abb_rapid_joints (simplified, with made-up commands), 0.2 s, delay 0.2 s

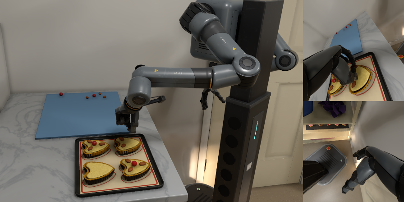R joints -55 11 -25 136 1 -76 1, 151 -184 782, -54 4 -84, 83 20 -52, 96, tips 17 -13 122, 29 106 123, 6 107 125, -18 107 121. L joints -63 16 47 127 88 -69 -64, 112 505 888, 0 0 -100, -95 31 0, 0, tips 17 -33 108, 25 -56 109, 6 -44 65, -13 -42 58. Torso joints 727. Base. Camera -615 1225 1432, 60 -70 -38, -75 -66 4
T_ROB_R: MoveAbsJ [-54.9,10.9,-25.2,135.6,1.1,-75.6,1.0], v10, fine, tool0;
T_ROB_R: g_MoveTo 96.0;
T_ROB_R: Set_thumb [16.8,-12.7,121.9];
T_ROB_R: Set_index [29.1,106.0,123.5];
T_ROB_R: Set_middle [5.6,107.0,124.6];
T_ROB_R: Set_ring [-18.0,106.8,121.1];
T_ROB_L: MoveAbsJ [-63.1,16.2,46.9,127.0,87.8,-69.3,-63.9], v10, fine, tool0;
T_ROB_L: g_MoveTo 0.4;
T_ROB_L: Set_thumb [17.3,-33.4,107.6];
T_ROB_L: Set_index [24.8,-56.4,109.1];
T_ROB_L: Set_middle [5.6,-44.2,65.2];
T_ROB_L: Set_ring [-13.4,-41.9,58.1];
Set_torso [727.3];
Set_base [0.0,0.0,0.0];

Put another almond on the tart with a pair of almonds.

T_ROB_R: MoveAbsJ [-54.9,10.9,-25.1,135.4,1.2,-75.4,1.0], v10, fine, tool0;
T_ROB_L: MoveAbsJ [-60.2,12.6,48.9,124.1,87.0,-75.4,-70.7], v80, fine, tool0;
T_ROB_L: g_MoveTo 0.0;
T_ROB_L: Set_thumb [17.3,-35.4,107.6];
T_ROB_L: Set_index [24.8,-52.7,106.6];
T_ROB_L: Set_middle [5.6,-44.2,65.1];
T_ROB_L: Set_ring [-13.3,-42.1,58.7];
Set_torso [728.2];
